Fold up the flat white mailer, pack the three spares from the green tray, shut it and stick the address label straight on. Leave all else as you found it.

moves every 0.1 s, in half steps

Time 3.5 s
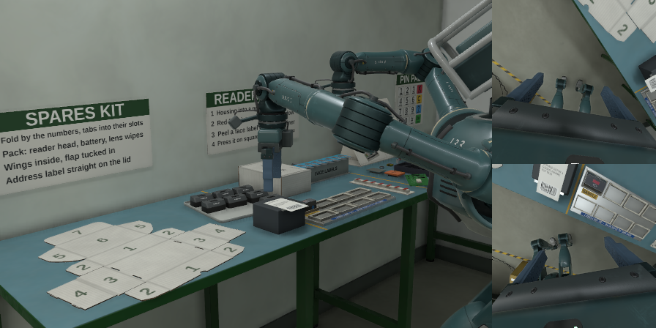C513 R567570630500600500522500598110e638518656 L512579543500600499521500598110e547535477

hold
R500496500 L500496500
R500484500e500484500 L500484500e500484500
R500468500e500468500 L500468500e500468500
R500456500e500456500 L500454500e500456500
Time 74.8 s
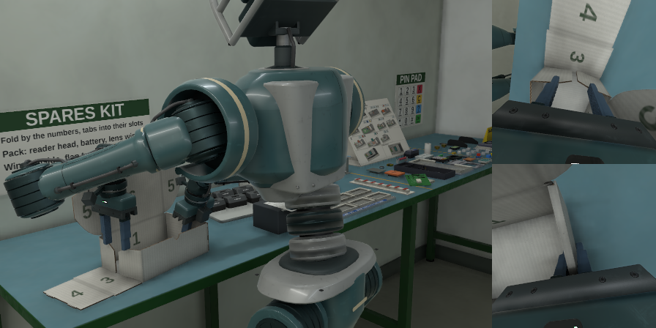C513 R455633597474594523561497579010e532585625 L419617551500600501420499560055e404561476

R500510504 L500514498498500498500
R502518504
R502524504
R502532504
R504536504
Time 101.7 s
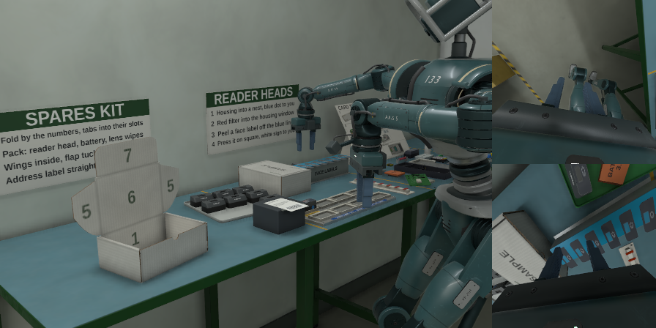C513 R557605770500600500591500540046e627533745 L568594552500600500493500600036e603538485

B480469524
B481470523
B481472521
B482474520
B484476518
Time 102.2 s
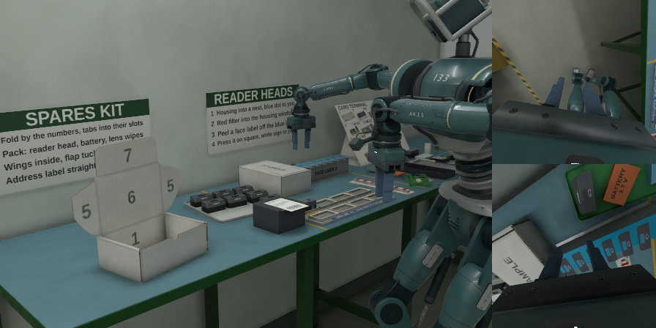C513 R554605778500600500588500547046e625533759 L582594562500600500485500599036e622538498

B485478517
B486480515
B487482514
B489483513
B491486511
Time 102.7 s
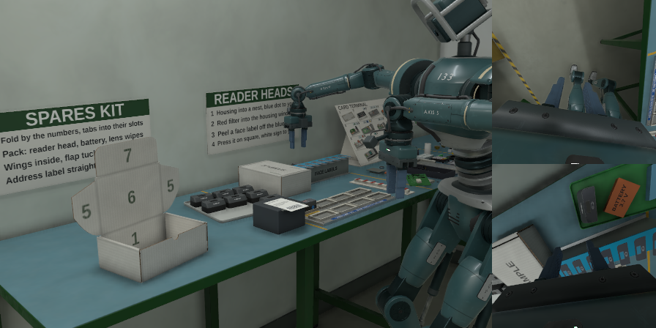C513 R551605783500600500585500552046e623533769 L590594569500600500480500598036e635538507

B492488509
B493491507
B495493505
B497495504
hold
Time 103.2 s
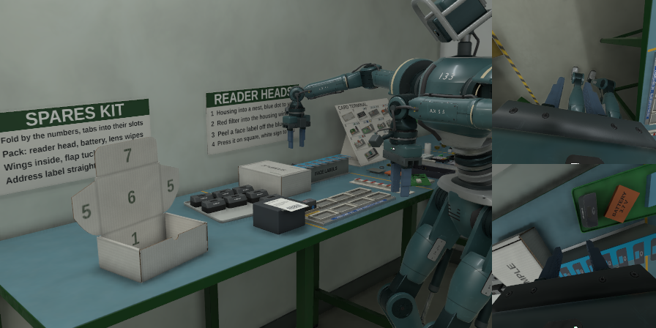C513 R550605785500600500584500554046e622533773 L594594572500600500478500598036e640538512

hold
hold
R506516521500500500514
R513536546
R517548560
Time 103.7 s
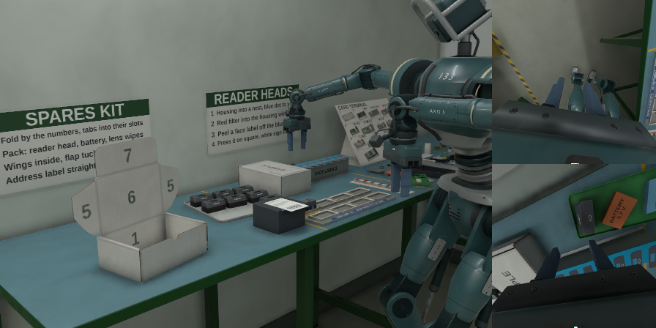C513 R551610791500600500584500554060e621534773 L594594571500600500478500598036e640538512

R519550563
R517546560
R516540554
R508526533
hold
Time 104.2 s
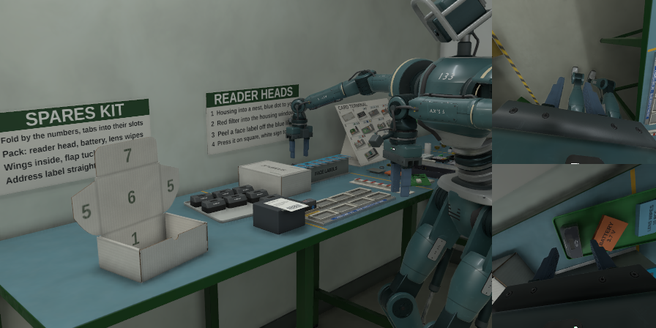C513 R555620804500600500584500554060e618539772 L594594572500600500478500598036e640538512

hold
hold
hold
R499520494498504500500
R497540490498506500500
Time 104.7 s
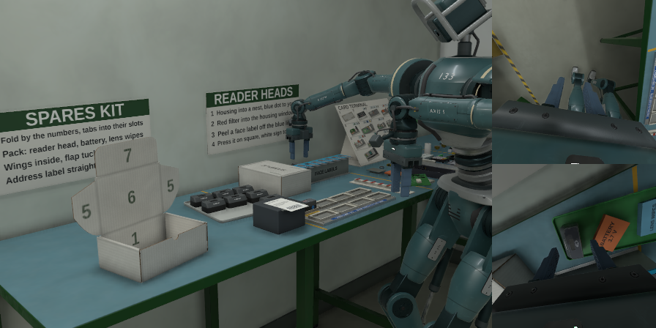C513 R555622803500600500585500553060e618539772 L594594571500600500478500598036e640538512

R497546490
R496540496500502500500
R500536500
R500536500
R500522500
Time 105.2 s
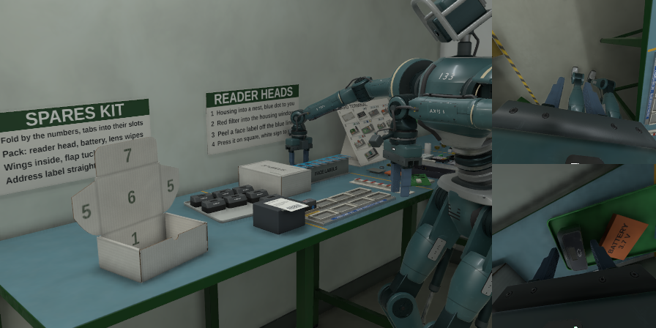C513 R554632802500600500586500551060e615545770 L594594571500600500478500598036e640538512

hold
hold
hold
R500500500
R500500500500500500495
hold
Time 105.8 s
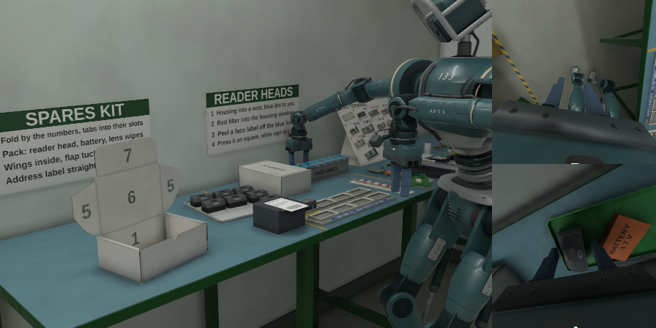C513 R554632802500600500586500551058e614546770 L594594571500600500478500598036e640538512

R500500500500500500495
R500500500500500500495
R500500500500500500495
R500500500500500500495
R500500500500500500495
